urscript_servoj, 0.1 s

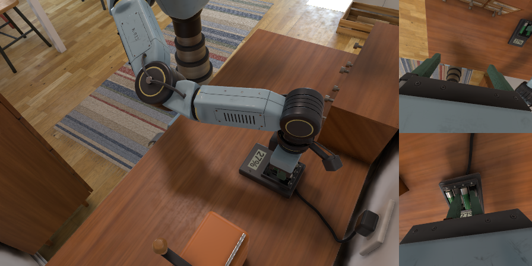R joints 59 37 -46 63 -122 99 14, 554 -368 50, -1 1 -100, 1 -100 -1, 21. L joints 116 6 -90 77 115 -98 73, 421 -32 340, 0 0 -100, 0 -100 0, 110. Torso joints 204. Camera 620 -714 640, -41 45 -79, 82 56 -11
servoj([1.0358, 0.6497, -0.8080, 1.1009, -2.1281, 1.7263, 0.2390]) # right
rq_move(207) # right
servoj([2.0303, 0.0978, -1.5712, 1.3429, 2.0097, -1.7124, 1.2782]) # left
rq_move(0) # left
set_torso([0.204])

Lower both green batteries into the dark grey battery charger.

servoj([1.0411, 0.6706, -0.8006, 1.1453, -2.1137, 1.7578, 0.2578]) # right
servoj([2.0305, 0.0981, -1.5711, 1.3439, 2.0099, -1.7123, 1.2789]) # left
